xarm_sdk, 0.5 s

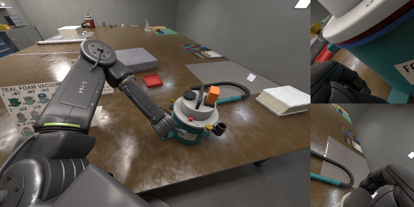R 544 -345 421, 26 5 -96, 94 19 26, 36, tips 12 13 104, 20 61 105, 5 62 105, -9 36 47, -18 35 42. L 434 131 98, 3 3 -100, -96 -28 -4, 20, tips 13 -21 104, 20 -53 105, 5 -54 105, -9 -36 47, -18 -35 43. Base. Head 28 43. Camera 127 37 569, 65 34 -68, 46 -89 0
right.set_servo_cartesian([544.0, -344.6, 421.4, 164.7, -0.1, 101.6])
right.set_gripper_position(375)
right.move_thumb(12.0, 13.0, 104.4)
right.move_index(20.0, 60.7, 105.1)
right.move_middle(4.6, 61.7, 105.1)
right.move_ring(-8.9, 35.9, 47.2)
right.move_little(-18.3, 35.0, 42.4)
left.set_servo_cartesian([433.6, 130.7, 98.4, -177.6, 1.3, -73.9])
left.set_gripper_position(207)
left.move_thumb(12.6, -21.3, 104.2)
left.move_index(19.8, -53.2, 105.3)
left.move_middle(4.9, -53.9, 105.3)
left.move_ring(-8.9, -36.1, 46.9)
left.move_little(-18.4, -35.2, 42.7)
base.move(0.0, 0.0, 0.0)
head.move(27.5, 43.0)

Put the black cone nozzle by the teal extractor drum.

right.set_servo_cartesian([543.9, -344.8, 421.6, 164.7, 0.0, 101.6])
right.set_gripper_position(217)
right.move_thumb(17.2, 52.1, 90.4)
right.move_index(17.2, 37.7, 97.1)
right.move_middle(4.2, 41.9, 96.3)
right.move_ring(-9.1, 36.2, 47.1)
right.move_little(-17.7, 34.3, 43.0)
left.set_servo_cartesian([433.2, 131.2, 107.9, -177.7, 1.3, -73.9])
left.set_gripper_position(368)
left.move_thumb(12.5, -13.5, 104.2)
left.move_index(20.0, -63.3, 105.4)
left.move_middle(4.9, -64.1, 105.5)
left.move_ring(-8.9, -35.1, 47.9)
left.move_little(-18.4, -34.2, 43.7)
base.move(-0.1, -0.1, 0.0)
head.move(27.4, 43.0)
